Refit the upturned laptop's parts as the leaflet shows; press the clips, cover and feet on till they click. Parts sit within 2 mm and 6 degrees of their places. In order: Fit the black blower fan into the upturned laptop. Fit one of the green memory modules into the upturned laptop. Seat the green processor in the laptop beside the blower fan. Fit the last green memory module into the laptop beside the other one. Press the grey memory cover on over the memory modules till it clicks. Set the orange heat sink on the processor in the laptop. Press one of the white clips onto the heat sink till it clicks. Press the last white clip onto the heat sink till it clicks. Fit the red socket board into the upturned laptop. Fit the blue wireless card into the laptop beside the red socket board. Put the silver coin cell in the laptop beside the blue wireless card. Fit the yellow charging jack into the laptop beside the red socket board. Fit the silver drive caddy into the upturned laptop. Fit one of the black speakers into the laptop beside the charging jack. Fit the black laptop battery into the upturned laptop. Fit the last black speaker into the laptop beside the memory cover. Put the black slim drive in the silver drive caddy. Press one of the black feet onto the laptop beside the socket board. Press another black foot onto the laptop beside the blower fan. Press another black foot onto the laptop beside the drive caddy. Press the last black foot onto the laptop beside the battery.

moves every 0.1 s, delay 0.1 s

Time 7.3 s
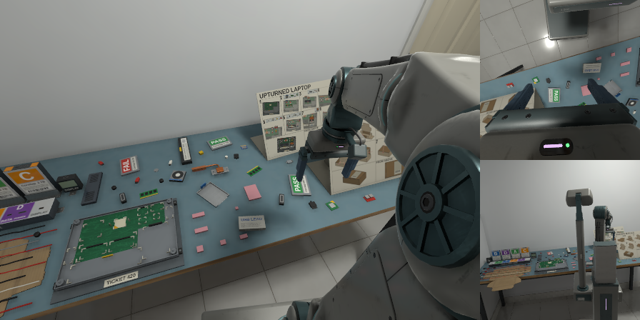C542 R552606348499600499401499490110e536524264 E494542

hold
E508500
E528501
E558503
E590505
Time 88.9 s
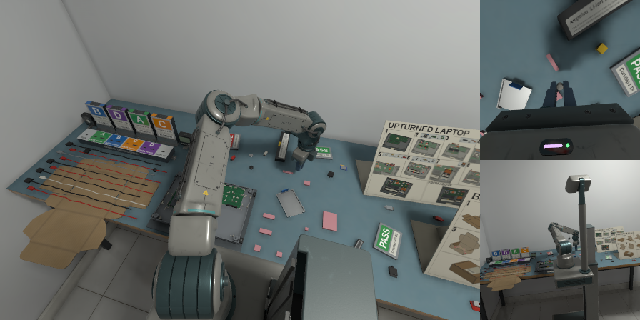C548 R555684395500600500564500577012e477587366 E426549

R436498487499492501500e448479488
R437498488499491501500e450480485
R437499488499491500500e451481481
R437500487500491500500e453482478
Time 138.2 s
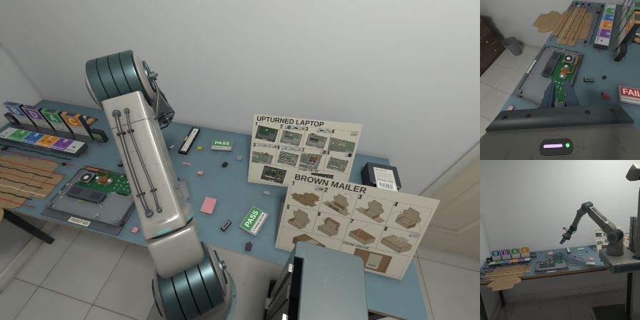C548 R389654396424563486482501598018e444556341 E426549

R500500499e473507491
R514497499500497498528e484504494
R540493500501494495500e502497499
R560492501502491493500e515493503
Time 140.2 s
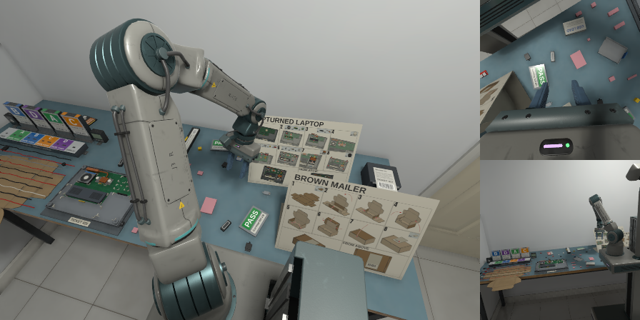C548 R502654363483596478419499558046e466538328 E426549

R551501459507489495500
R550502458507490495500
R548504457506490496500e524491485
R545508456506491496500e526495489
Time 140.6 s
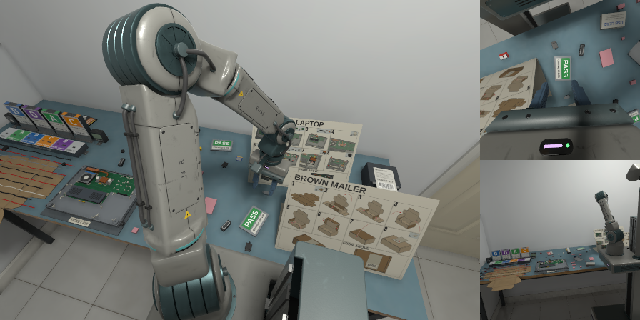C548 R524655345491599486411498545046e478533321 E426549

R543514455505492497500
R541520455505492497500
R539526457504493497500
R535531459504494498500
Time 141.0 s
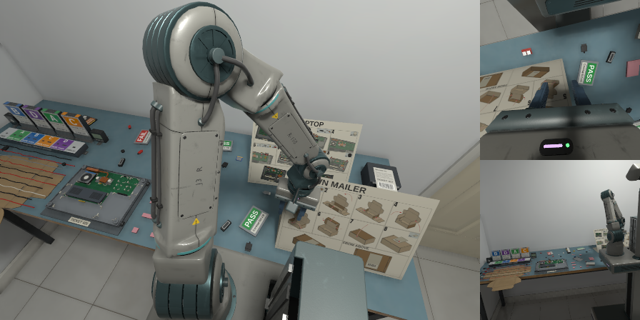C548 R542662326497600494406499534046e494534319 E426549

R531537460503495499500
R528544463503496499500
R524550468502497499500
R518550475501498499500
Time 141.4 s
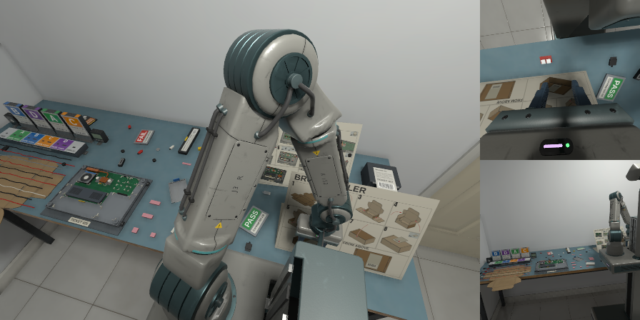C548 R555679310498600499404499527046e522543317 E426549

R512547484501499499500
R506539491
R503527496
R501515499
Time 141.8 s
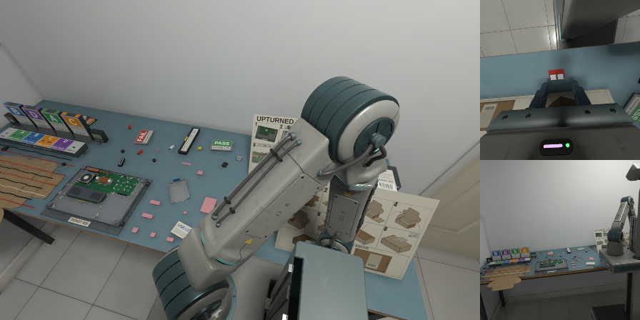C548 R559698303499600499403499526046e542554308 E426549

R500506500
hold
hold
hold
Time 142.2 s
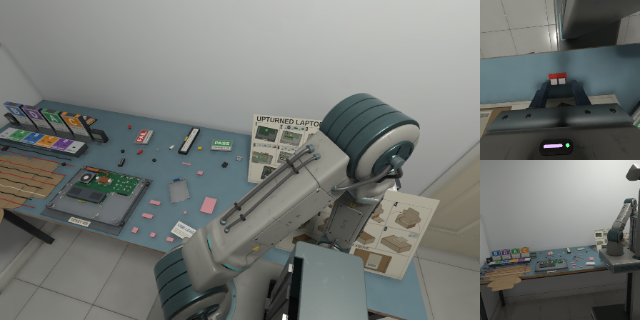C548 R560701303499600500403499526046e544555307 E426549

hold
Re499500501
Re498501506
Re496501512
Re494503516
Re492504520
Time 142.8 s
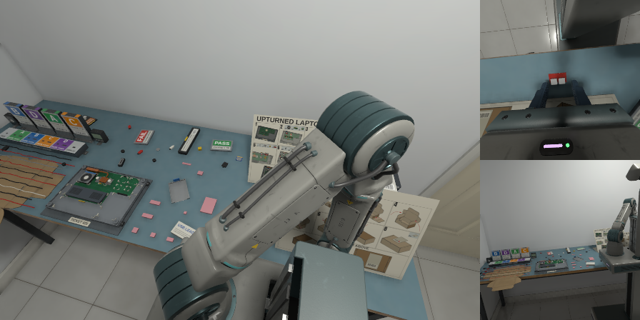C548 R560701303499600500403499526046e542556311 E426549

R499500500e490505524
R499500500e489507526
R501502500500499500500e492509523
R503507498e502510512
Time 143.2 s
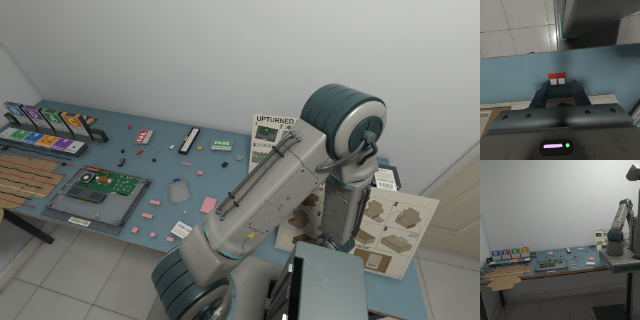C548 R560701303499600500403499526046e538559321 E426549

R504511498e509510502
R502512499e510509498
R500509500e507507498
Re503503499
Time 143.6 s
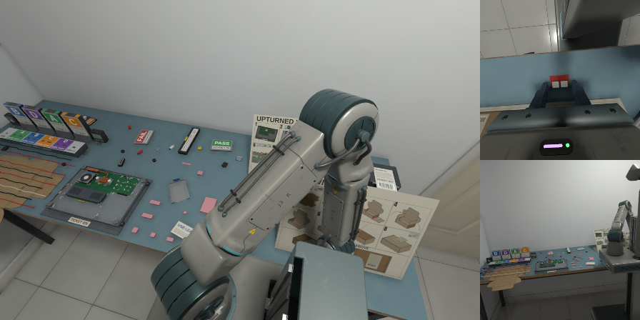C548 R561705303499600500403499525046e541563322 E426549

R500501500
hold
hold
R500500499500499500481
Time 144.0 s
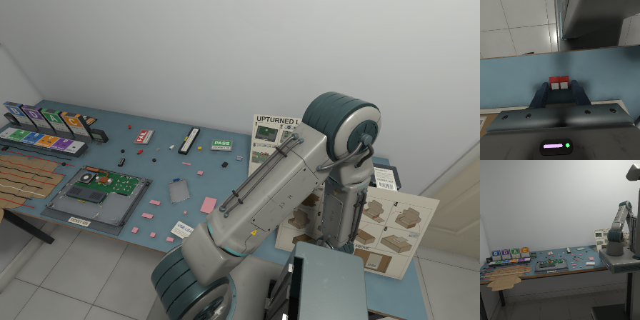C548 R561706303499600500403499525046e542563322 E426549

hold
R500500500
hold
R500500500500500500495
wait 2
R500489500
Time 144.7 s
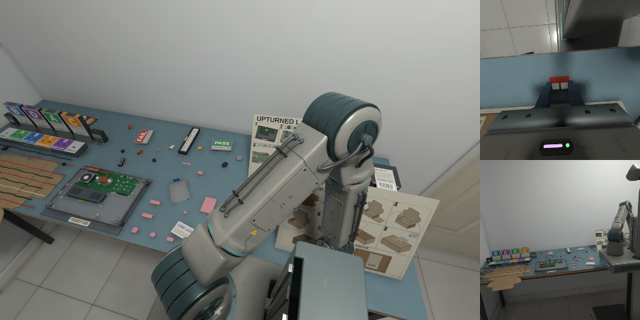C548 R561706303499600500403499524031e542563321 E426549

R500479500
R499477500
R499481500
R500488500
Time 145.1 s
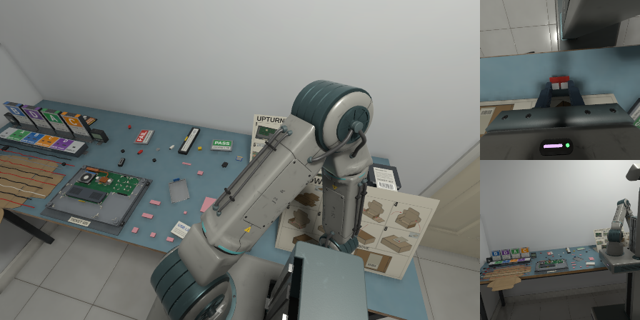C548 R561697303499600500403499524031e535556322 E426549

hold
hold
hold
B503500500
B511500500
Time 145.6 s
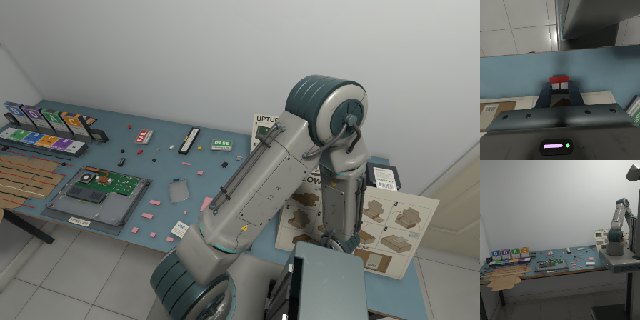C548 R560696303499600500403499524031e533556323 E426549

B524500501
B536500502
R499499501500500499500 B547500503
B554500503
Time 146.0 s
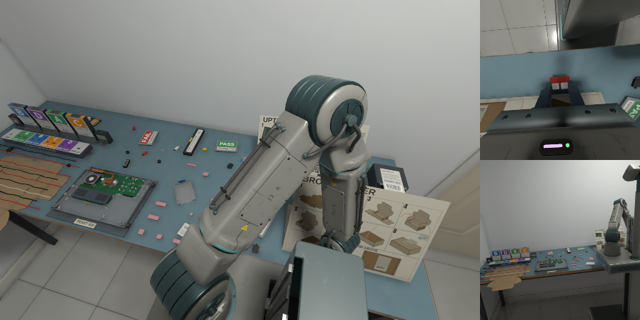C548 R560696303499600500403499524031e534556323 E426549

R499500500 B560500503
B563500503
B564500503
B562500503
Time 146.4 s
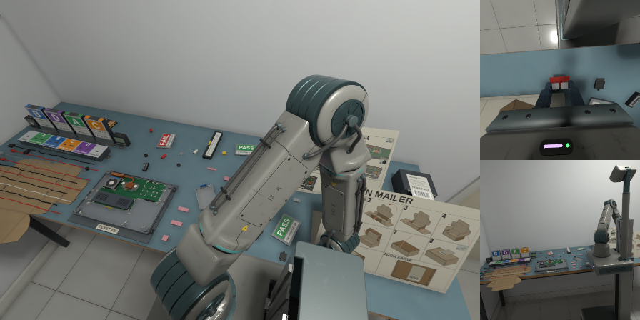C548 R561696303499600500403500524031e531556323 E426549

B557500503
B550500503
B541500503
B530500502
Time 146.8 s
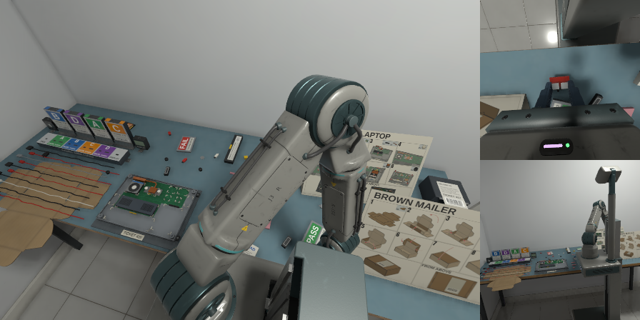C548 R561696303500600500403500524031e532556323 E426549

B518500501
hold
hold
hold
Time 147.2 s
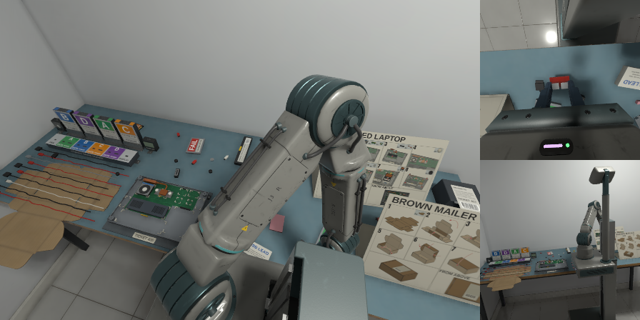C548 R561696303500600500403500524031e534555322 E426549

hold
hold
hold
R498494503
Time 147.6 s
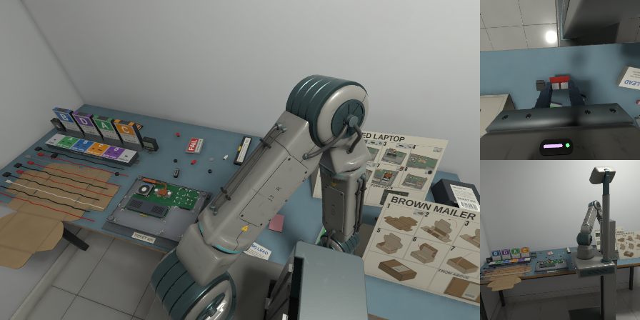C548 R561696303499600500403499524031e534556322 E426549

R494487509
R484483524
R475484538
R467490547
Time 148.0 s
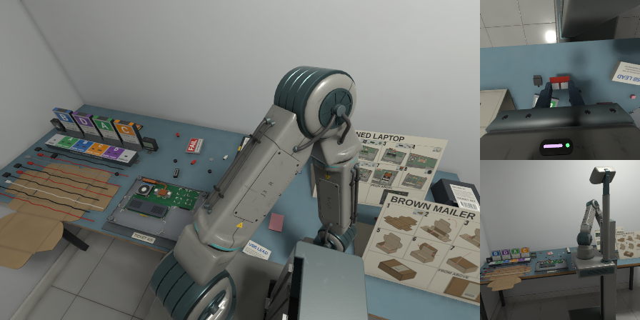C548 R556690310500600500403500524031e522550328 E426549

R463496550
R460499550
R457500549
R454500547500501500500
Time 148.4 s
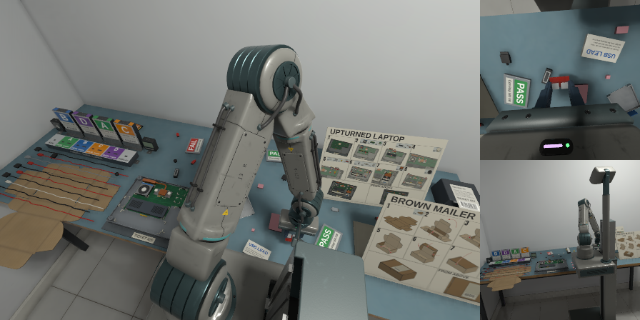C548 R540689331500600499403500524031e503549337 E426549

R453500545
R451500542
R449500540
R447500537e448504506
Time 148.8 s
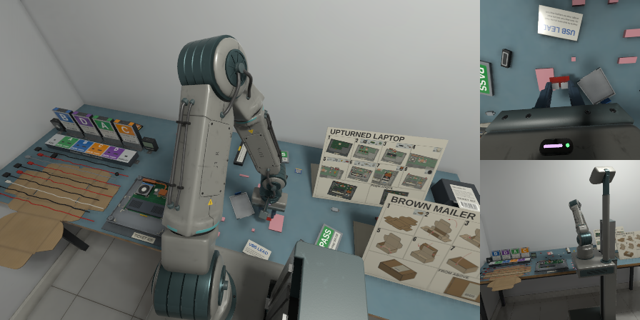C548 R519689350500600499403500525031e481549343 E426549

R445499535501501501500e447504502
R443499532
R442500529
R440500525
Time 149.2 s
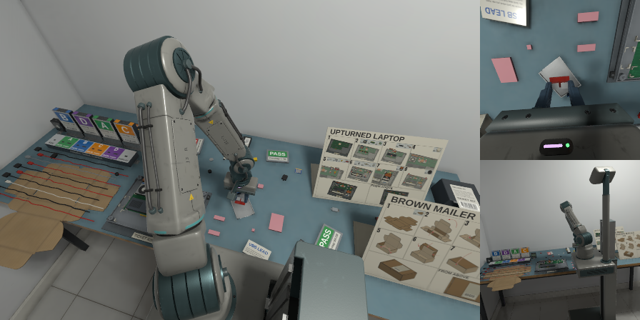C548 R495689364500600499403500526031e459552342 E426549

R439500522500501500500
R438500519
R439502517
R444509513
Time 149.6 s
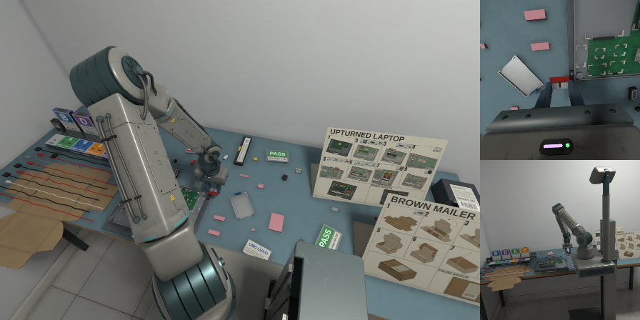C548 R468689374500600499404500527031e439555337 E426549

R453516509e469518496
R471518505
R487516502
R497510501
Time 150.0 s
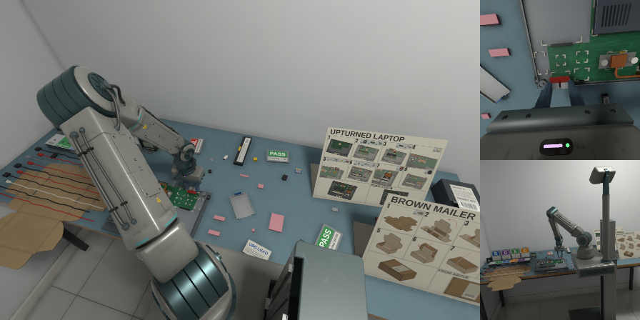C548 R452696377500600499404501527031e430562337 E426549

hold
hold
hold
hold
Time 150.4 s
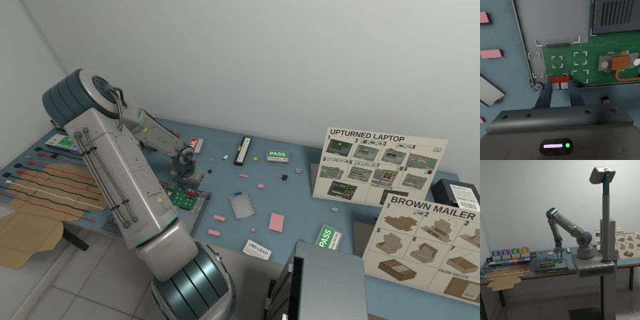C548 R451697377500600499404500527031e430563337 E426549

hold
hold
R502505500
R504510500
R504511501
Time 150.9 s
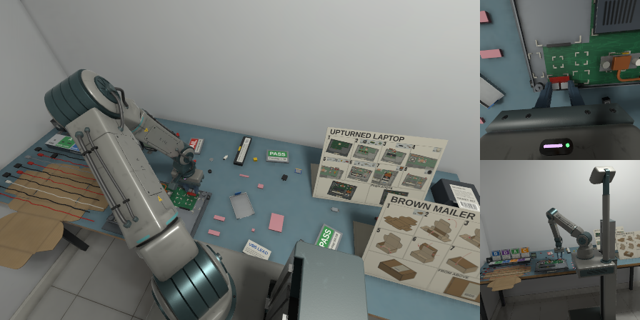C548 R452699377500600499404500527031e430564339 E426549

R502509500
hold
R500502500
hold
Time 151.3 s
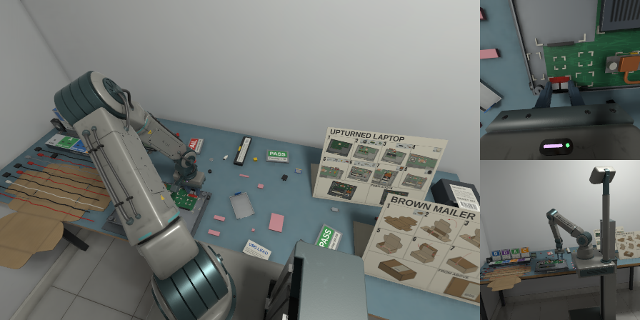C548 R452702377500600499404500527031e431566341 E426549

hold
R500500500500500500510
R500500500500500500506
hold
hold
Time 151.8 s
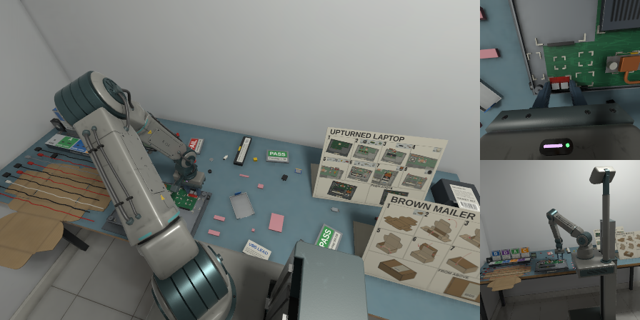C548 R452702377500600499404500527037e431566341 E426549

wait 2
R500493500
R501486500
R505485502500502500500
R513489504500504499500
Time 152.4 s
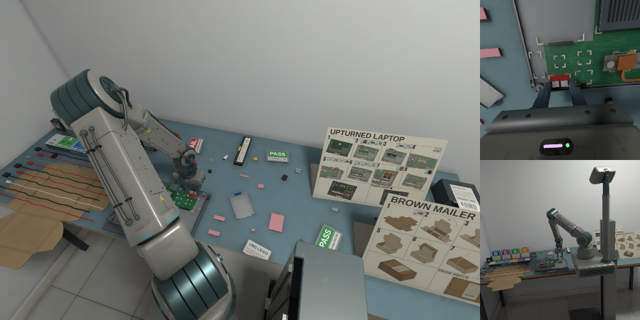C548 R453698377500600500404500527037e431563339 E426549

R528493509501507499500
R543495513502512499500
R553497517503517499500e523504518
R557498519503520499504e523508519
